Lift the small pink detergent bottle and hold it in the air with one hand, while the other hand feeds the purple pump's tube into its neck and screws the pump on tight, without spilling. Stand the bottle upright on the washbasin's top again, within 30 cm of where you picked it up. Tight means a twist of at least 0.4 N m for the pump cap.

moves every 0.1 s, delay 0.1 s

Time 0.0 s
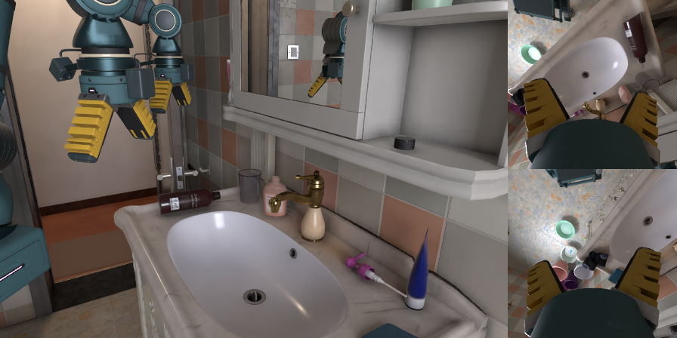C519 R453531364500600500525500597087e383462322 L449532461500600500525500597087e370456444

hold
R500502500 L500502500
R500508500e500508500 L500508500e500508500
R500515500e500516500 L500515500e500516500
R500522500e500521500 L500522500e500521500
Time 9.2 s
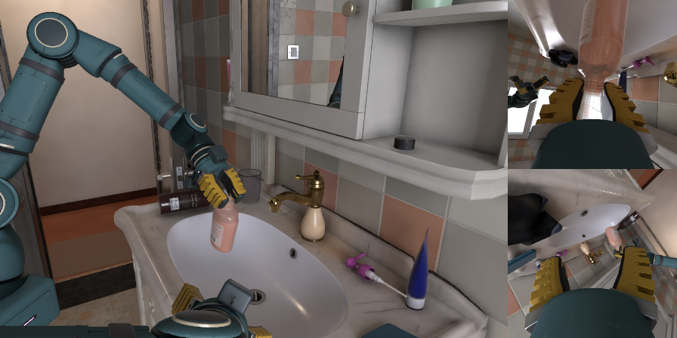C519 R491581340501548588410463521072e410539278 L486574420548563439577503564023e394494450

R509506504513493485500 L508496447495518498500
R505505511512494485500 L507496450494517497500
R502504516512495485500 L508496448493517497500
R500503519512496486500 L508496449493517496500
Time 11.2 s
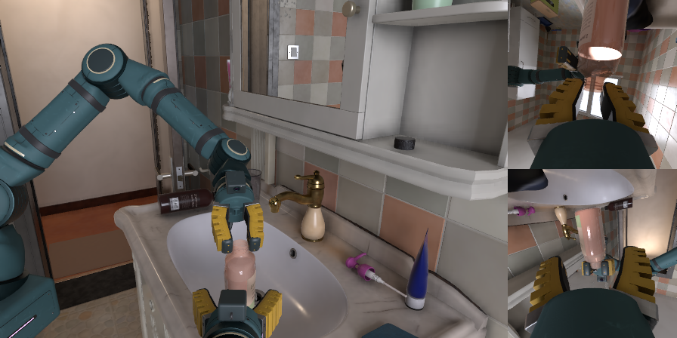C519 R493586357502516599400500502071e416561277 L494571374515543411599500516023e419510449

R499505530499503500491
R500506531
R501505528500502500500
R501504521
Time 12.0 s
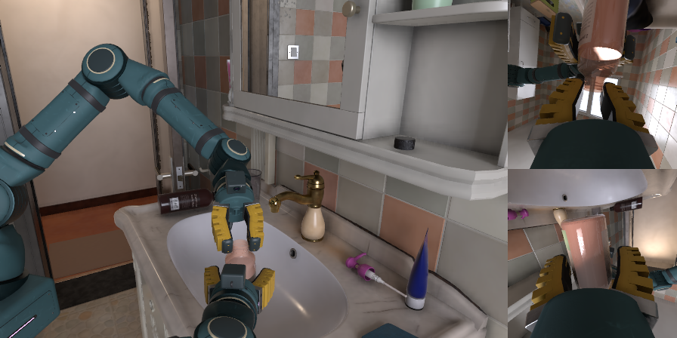C519 R493589373505517598400500506063e420562283 L494571374515543411599500516023e419510449

R500500500500500500460
R500500500500500500460
R500500500500500500460
hold
R500500500500500500460
R500500500500500500460
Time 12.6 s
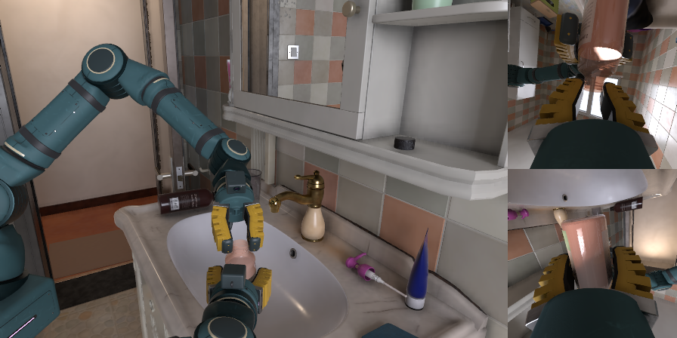C519 R493589373506517598400500506049e420562283 L494571373515543411599500516023e419510449

R500500500500500500490
R500500500500500500490
R500500500500500500490
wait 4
L500500500499500500527
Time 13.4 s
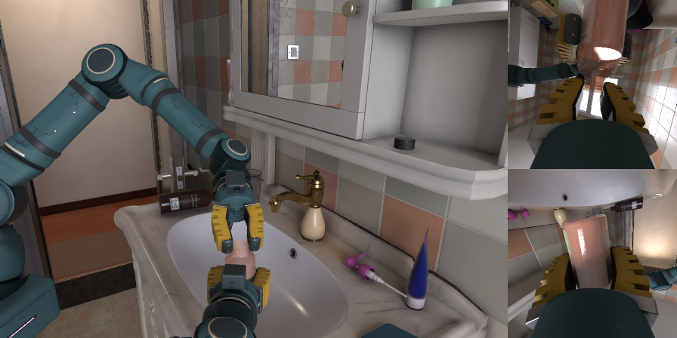C519 R493589373506517598400500506049e420562283 L494571374515543411599500516023e419510449

hold
hold
R499499500
hold
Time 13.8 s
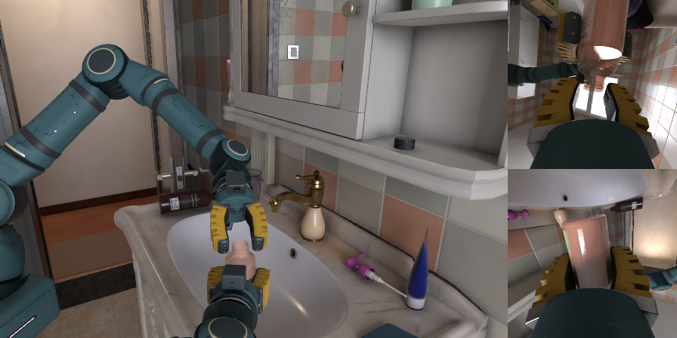C519 R493589373506517598400500506049e420562283 L494571374515542410599500516045e419510449

hold
L499499502
L499496506
L499492512501500501500
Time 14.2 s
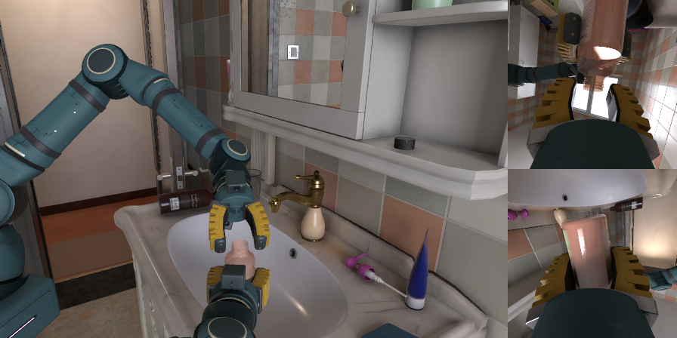C519 R493589373506517598400500506049e420562283 L493571375515542410599500516045e419509449

L499489518501498502500
L502492518502495506500
L506498516503491512500
L511504512505487517503
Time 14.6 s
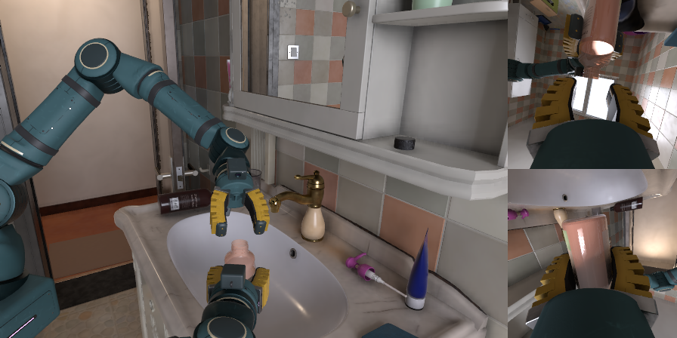C519 R493589373506517598400500506049e420562283 L494568382517546413597509523045e415506449

L515508509506485520500
L516510508506483521500
R500500499500501500500 L516511508505482521500
R500500498500503500500 L515512507505481520500
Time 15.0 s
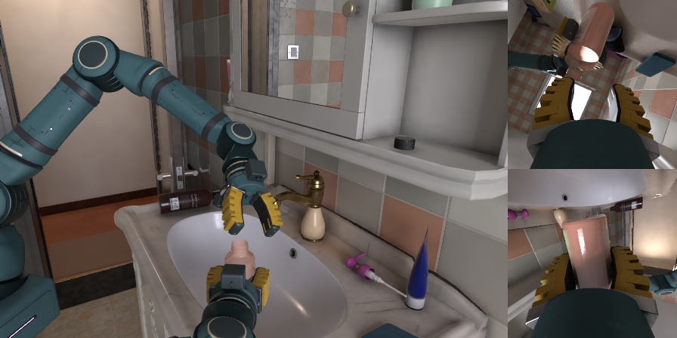C519 R493589373506517598400500506049e420562283 L501572386521558421582534547050e417506445

R500499498500506500500 L515512507505480519500
R499499498500507500500 L516511507505479518500
R499499498500507500500 L516511508505478518500
R499500498500507500500 L516511508504477517500
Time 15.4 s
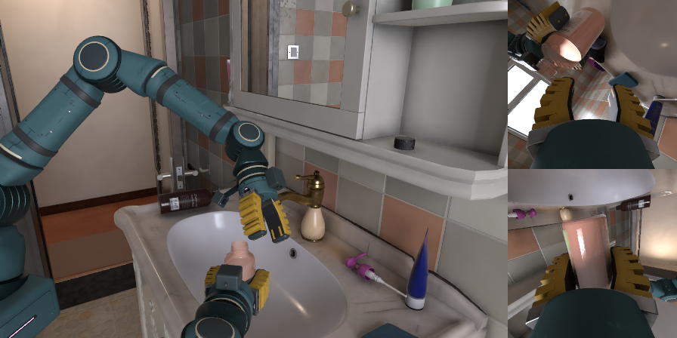C519 R493589373514517598401500514049e418562280 L506576388525568431557547567050e420506440

R499499498500508500500 L516511507504477516500
R499499498500508500500 L515511507504476515500
R499499497500508500500 L516511507503475514500
R500500498501507500500 L516511507502474512500
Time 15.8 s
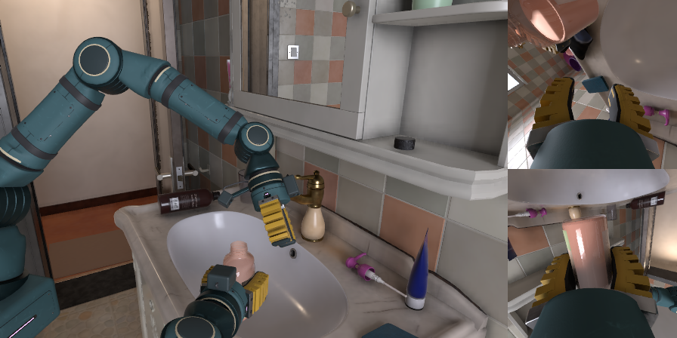C519 R493589372526517595404500526049e415561275 L514581392530579446514552584050e424507431

R500500498501507500500 L516511508503474512500
R499499498500507499500 L515511507502474511500
R499499497500508499500 L515511507502474510500
R499499498500508500500 L515511508501473508500
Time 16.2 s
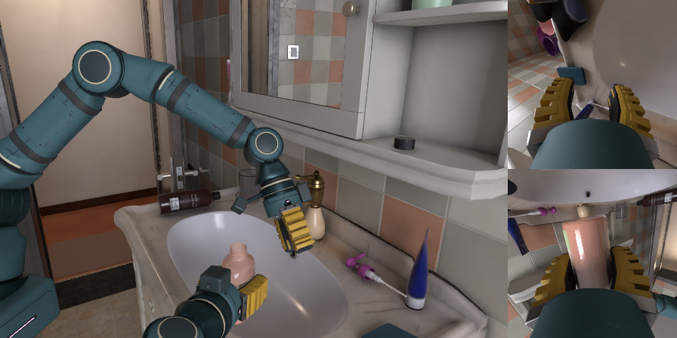C519 R493589371536516592407501537049e413563272 L521586395534585461473549583050e428509422

R499500499500507500500 L516512508501473507500
R500500498500507500500 L516512508501472506500
R500499498500508500500 L516511507501472505500
R499499498500508500500 L516511507501472504500
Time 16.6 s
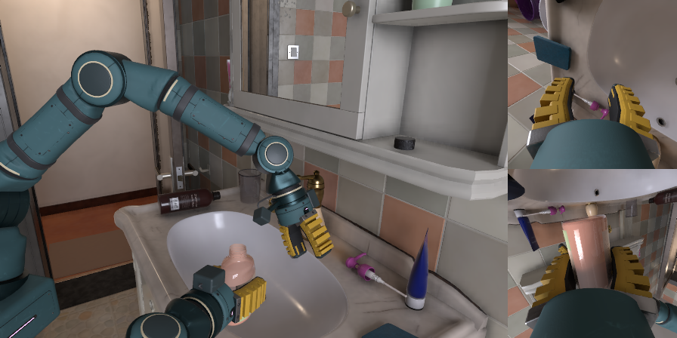C519 R493589370546516587412500547049e411564269 L527591399538589476439544565050e432512412

R499500498500508500500 L516511508500471503500
R499500498501507500500 L516511508499472502500
R499499498501507500500 L515511508499472500500
R499499498500508499500 L515511508500471499500
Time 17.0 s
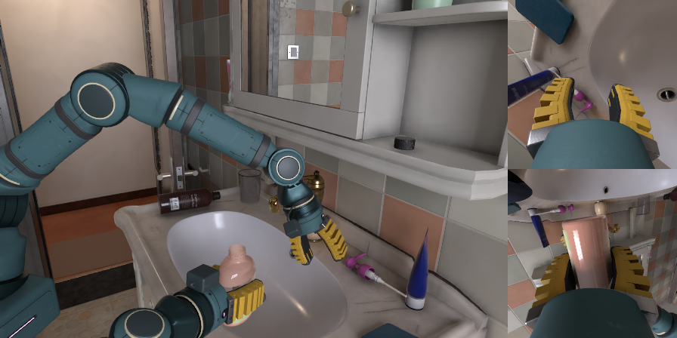C519 R492589369554516582417500555049e410567268 L533595402541591490418542539050e435517404

R499499498500507499500 L516511507499471498500
R500500498500507500500 L517510508498471496500
R500500498500508500500 L516510509498473495500
R499499498500508500500 L515509510498473494500
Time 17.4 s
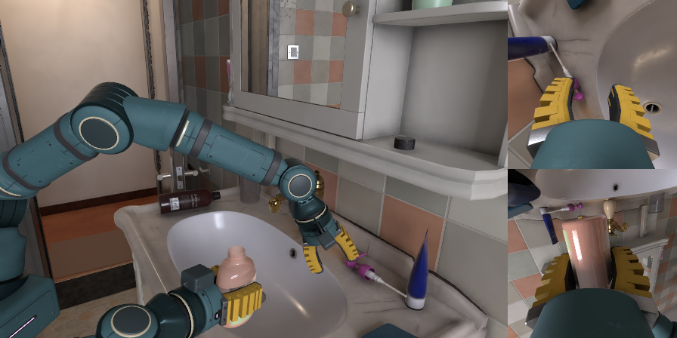C519 R492589368564515575424501565049e409571266 L541600406546589508411546497050e440528391

R499500498500507500500 L516509510498473493500
R499499498501507500500 L518510510498475493500
R499499498501507500500 L520512512499479494500
R500500498500505500500 L518511511499486496500
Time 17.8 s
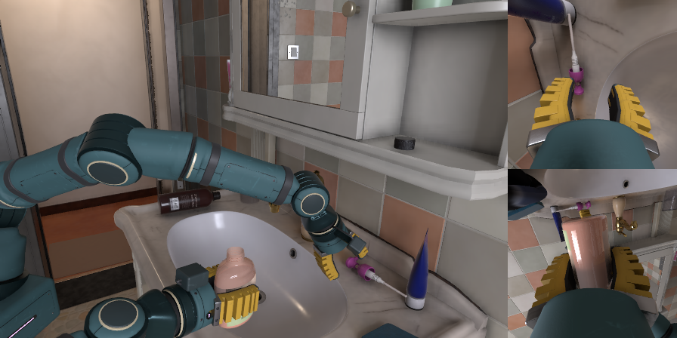C519 R492588367571515569431500572049e408574265 L547604409548585521421552468050e443537386

R500500499500503500500 L514509509499492498500
R500499500500502499500e499506499 L509505506500497499500
Re499505499 L504503503
L502501501
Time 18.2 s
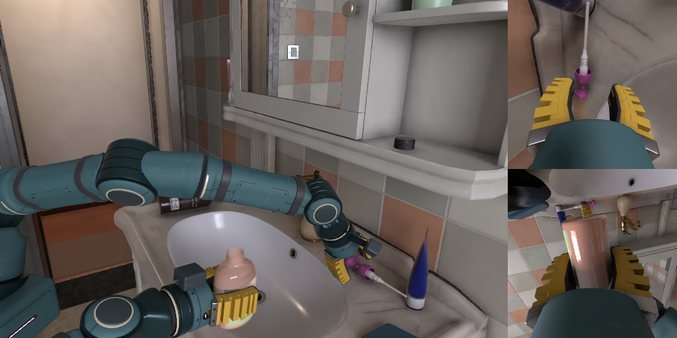C519 R492588367574515565434501575049e408577265 L553607413547584526426554460050e448548389

L501500500
hold
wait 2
L503501502500500500494
L506502504500500500491
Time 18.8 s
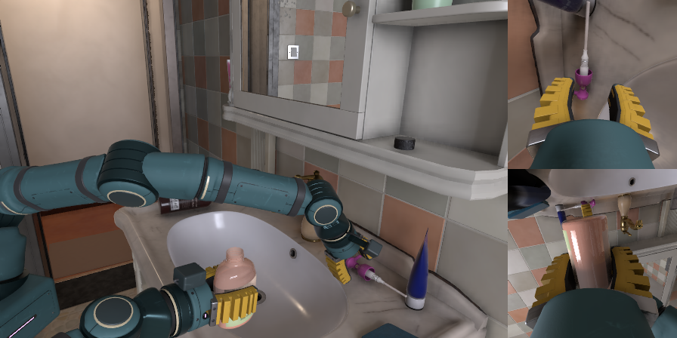C519 R492589367574515565434501575049e408577265 L553607413548584526426554460050e448549389

L509505508
L512506510500500500489
L512508509
L511509507500500499497
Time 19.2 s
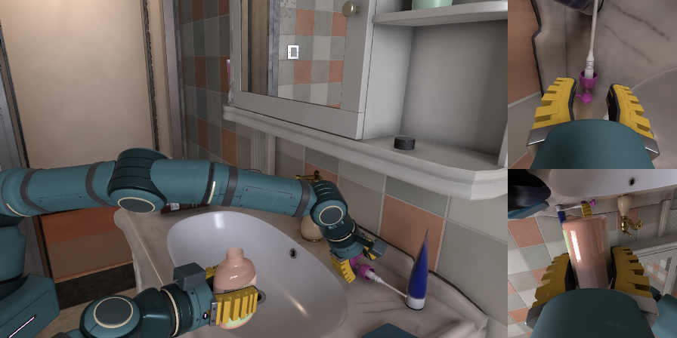C519 R492589367574515565434501575049e408577265 L557609416547584526426554460040e451557396

L508510504
L506509503
L504508502
L502505502
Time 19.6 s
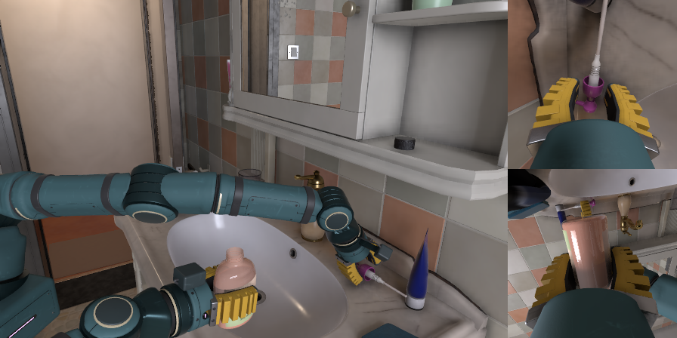C519 R492589367574515565434501575049e408577265 L560613418548584526427555460039e453563400

hold
hold
L501502500500500500489
hold
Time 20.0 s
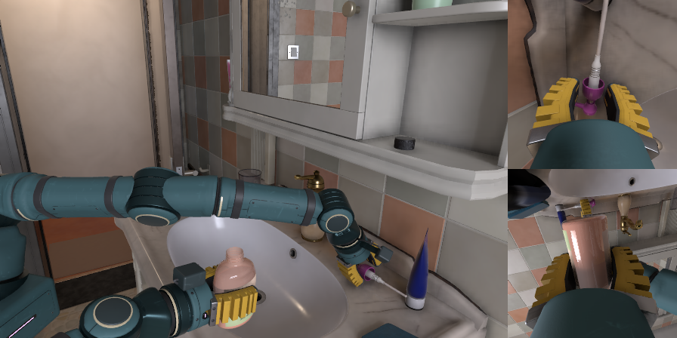C519 R492588367574515565434501575049e408577265 L561613418548584526426555460039e453565402

hold
L500502500
hold
hold
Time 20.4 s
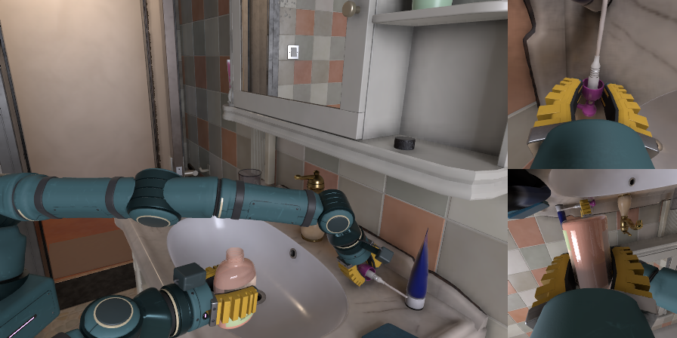C519 R492589367574515565434501575049e408577265 L561614418548584526427555460030e453565402

hold
L500501501500500500490
L500501501500500500490
L500501501500500500490
L500501500500500500490
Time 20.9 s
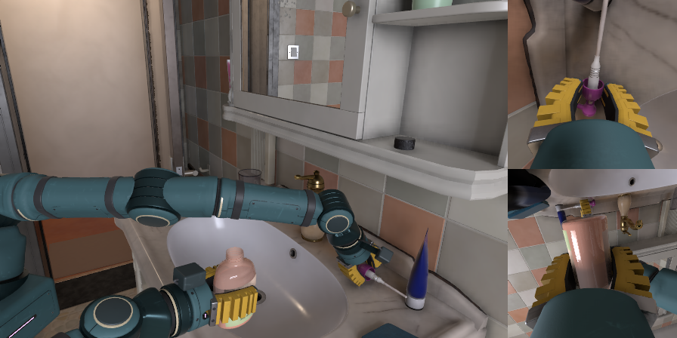C519 R492588367574515565434501575049e408577265 L561614418548584526427555460028e453564402

L500502501500500500490
L500502501500500500490
L500501501500500500490
hold
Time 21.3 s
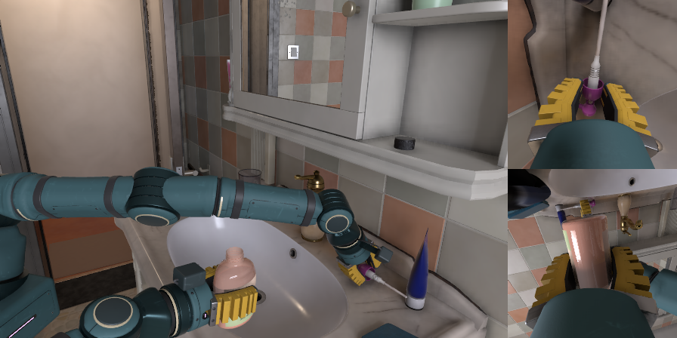C519 R492588367574515565434501575049e408577265 L561614418549583526427555460027e453564401

L500502501500500501490
L500502501500500501490
hold
hold
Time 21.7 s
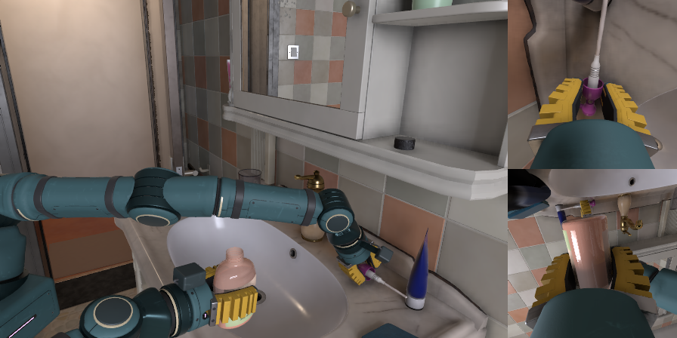C519 R492588367574515565434501575049e408577265 L561613418548584526426555460026e453565402

hold
hold
hold
L498500499
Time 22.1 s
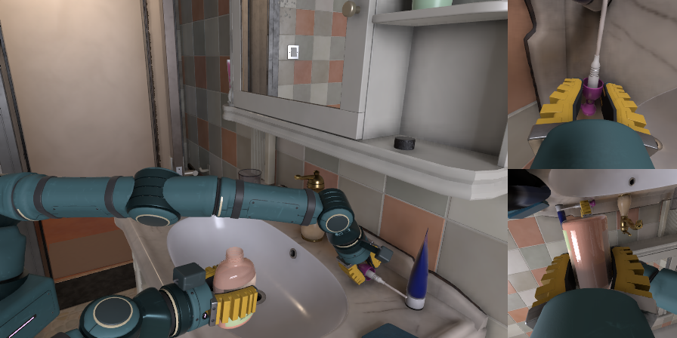C519 R492588367574515565434501575049e408577265 L561613418548584526426555460025e453564402

L495497497
L488491493
L481484489
L475480485500503500500e482456467
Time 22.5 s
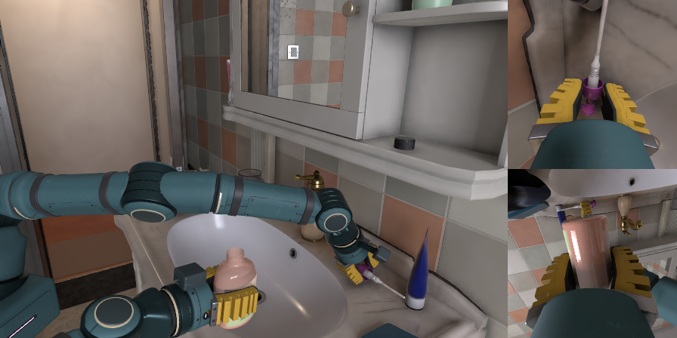C519 R492589367574515566434501575049e408577266 L557611416548584526426555460025e450554393

L472479483500508501500e477453472
L472481485500515503500
L473482485499521504500
L477484487499525504500
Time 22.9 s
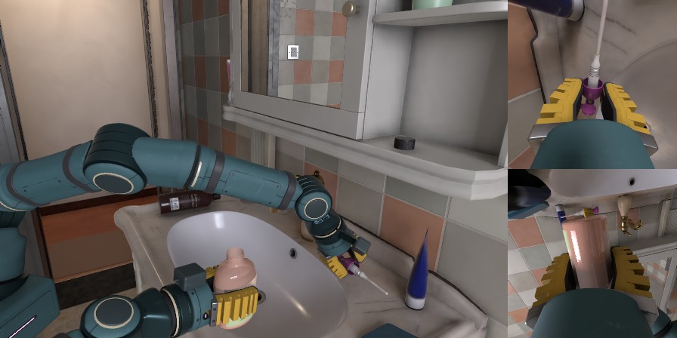C519 R492589367574514566434500575049e408577265 L546603410550585518420553472025e441533387

L480484487500528504500
L482483489500528502500
L483480489499529500500
L484477490499529498500
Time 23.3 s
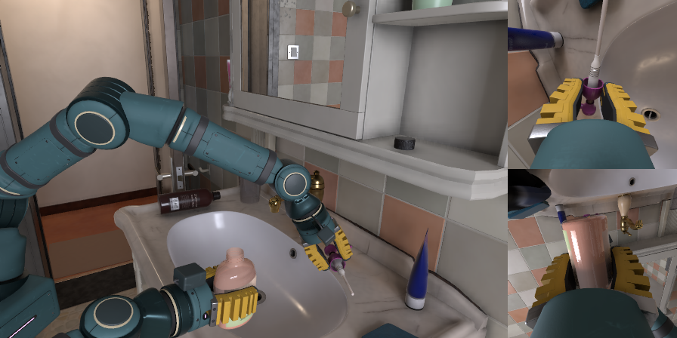C519 R492589367574515566434501575049e408577265 L537596404550587498414550506025e435518399

L486476490499529497500
L486475490499529496500
L487476491499528494500
L487476491499528492500
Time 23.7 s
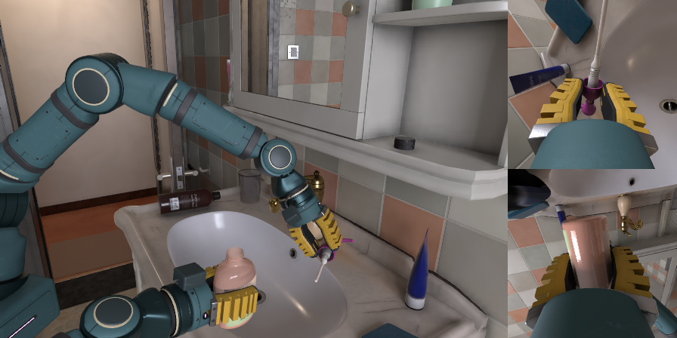C519 R492589367574515566434501575049e408577265 L531586399549584476426554540025e429510413

L486476491499527491500
L486476491499527489500
L486476490498526487500
L487476490498525486500
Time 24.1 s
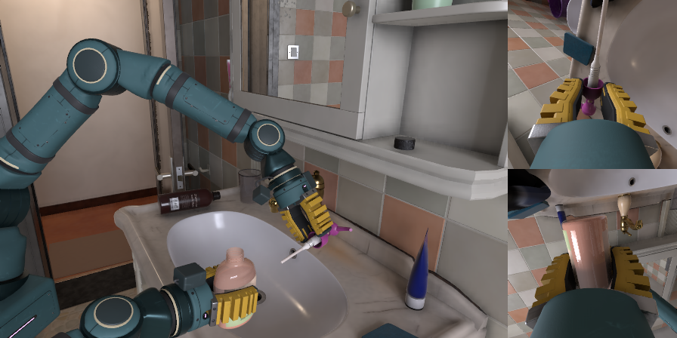C519 R492589367574515566434501575049e408577265 L526577396548578459451562561025e425506423

L487476490498525485500
L486476490498524484500
L486477491498522482500
L486476491498522480500
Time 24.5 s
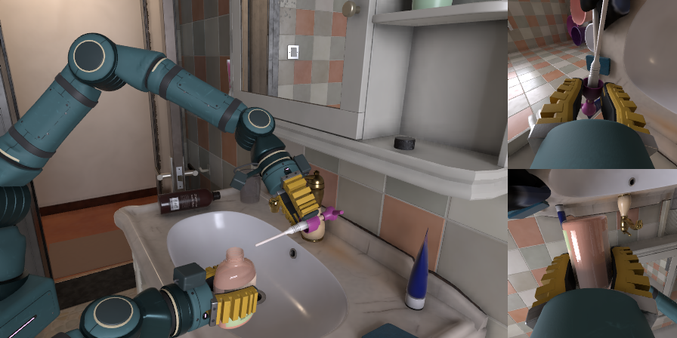C519 R492589367574515566434501575049e408577265 L520566391545564438494571570025e419504436

L486477490497521480500
L487476490497519479500
L487477490497518478500
L486476490497517476500
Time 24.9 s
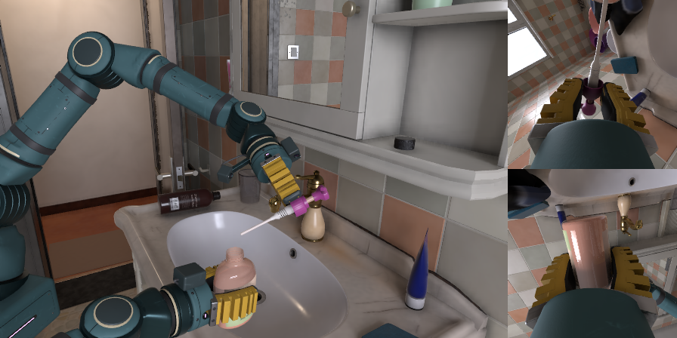C519 R492589367574515566434501575049e408577265 L515558387543551425530570565025e416504441

L486477490497515476500e492498509
L486477491496514475500e493498507
L485477490496514474500e494499508
L484481490496512474500
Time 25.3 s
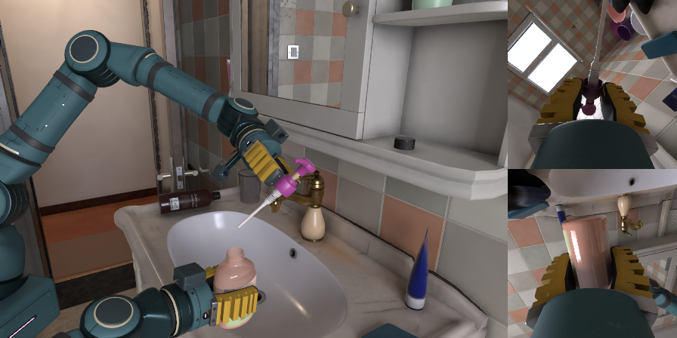C519 R492589367574515566434501575049e408577265 L508546382539530413570552549025e412503447

L483486488496510474500
L480492486495508473500
L478496485495506473500
L477499485495505475500
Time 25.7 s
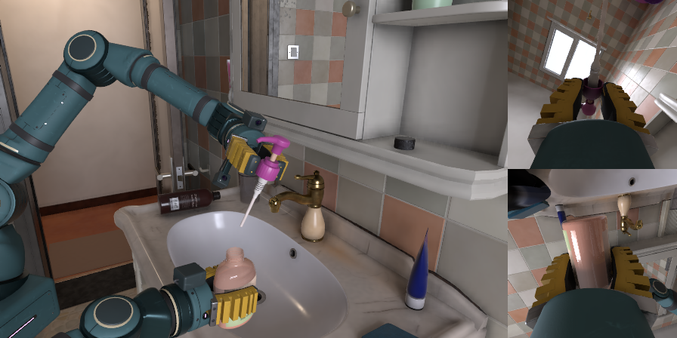C519 R492589367574515566434501575049e408577265 L500541377534511407590523536025e410503450

L477499485496505477500
L482500488497503485500
L487500491498502491500
L493500496
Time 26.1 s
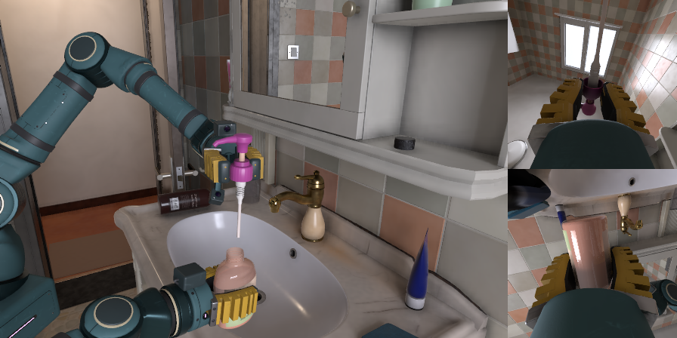C519 R492589367574515566434501575049e408577265 L492541371531497405595499531025e410503451

L497500498
L499500499
hold
hold
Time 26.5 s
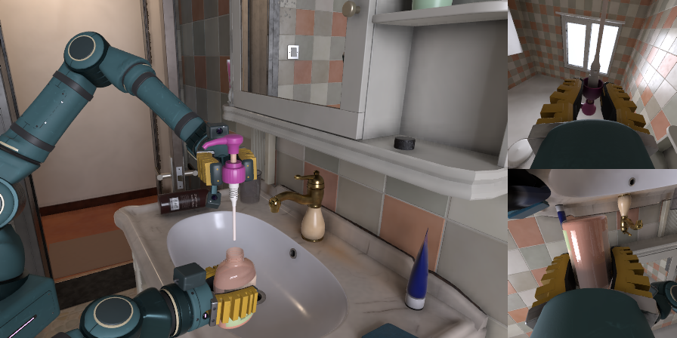C519 R492589367574515565434501575049e408577265 L491541370530496405595497530025e409503451

hold
L500506500
L500513501
L500525501
L500533500501500500500
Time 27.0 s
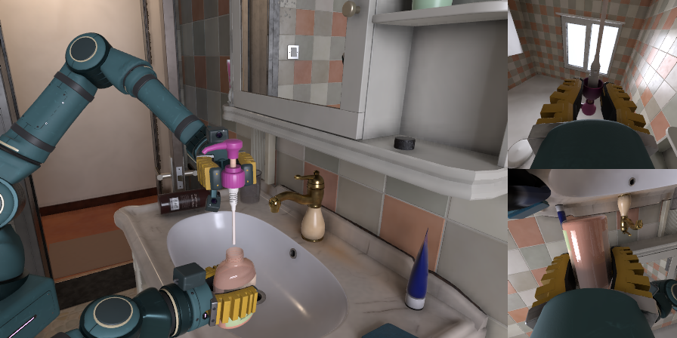C519 R492589367574515565434501575049e408577265 L491544371530496405595497530025e412506452

L500538500502500501500
L500539500503500501500
L500534499506500502500
L500527498508500502500
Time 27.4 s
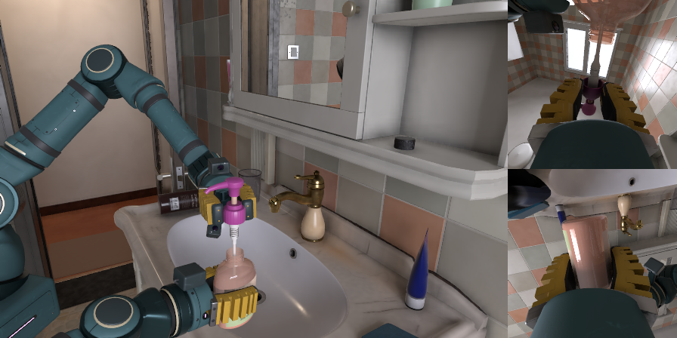C519 R492589367574515565434501575049e408577265 L491560371530499405595497530025e418512454

L500520498509500503500
L500516498508500503500
L500510499506500502500
L500505499503500501527
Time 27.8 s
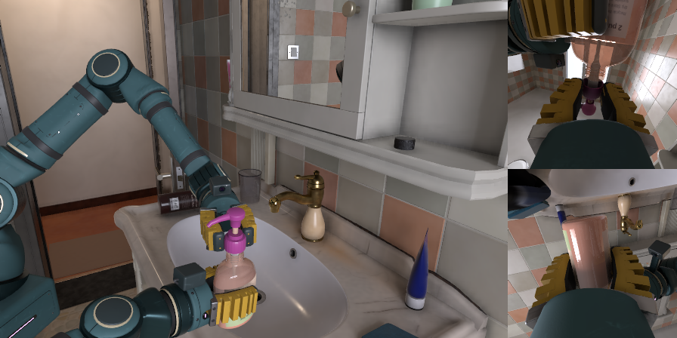C519 R492588367574515565434501575049e408577265 L491568370530510405595498530025e419512453

L500502500
hold
hold
hold
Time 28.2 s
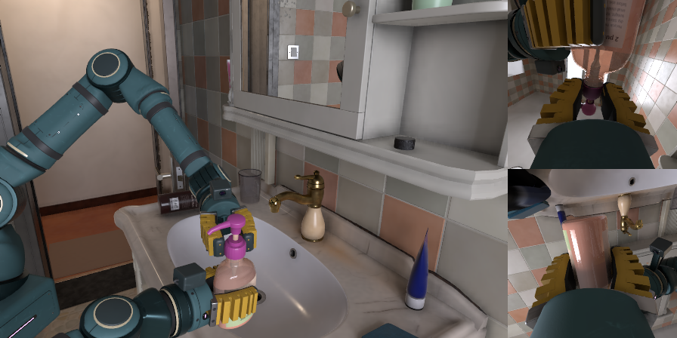C519 R492589367574514566434500575049e408577265 L491569370530513405595498530027e420512452

hold
hold
hold
L499498504502498502500
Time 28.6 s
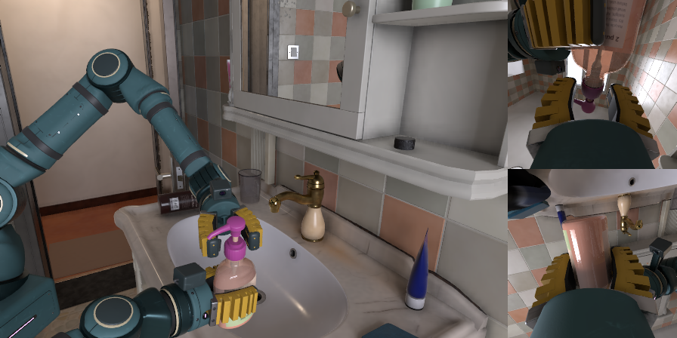C519 R492589367574515566434501575049e408577265 L491569370530513405595498530046e420512452

L497495508505495505500
L496491512510490510500
L496488513513487514500
L497486509515485516500
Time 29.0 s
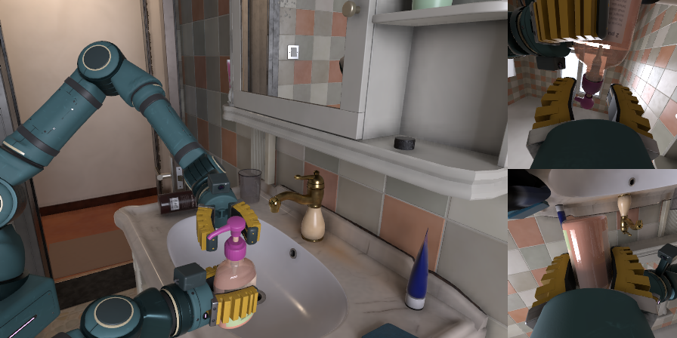C519 R492589367574515566434501575049e408577265 L490568373535523409593503537046e414506451

L498485504516485517500
L499486501514486515500
L501486500512487514500
L501488500512488513500e485485476
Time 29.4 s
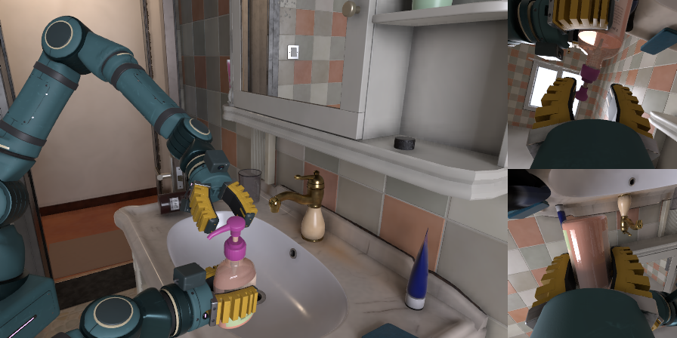C519 R492589367574515566434501575049e408577265 L489562375544549425582513556046e402495444

L501489498511489512500e488488476
L500489497511488512500
L501491497512488513500
L502492495513487514500
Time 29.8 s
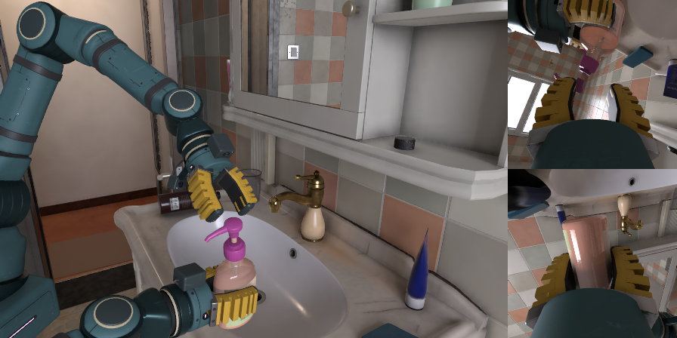C519 R492589367574515565434501575049e408577265 L489556374544570444566516573046e396490433

L503492492514486515500
L503492491514485515500
L503492491515484516500
L503493491516484517500
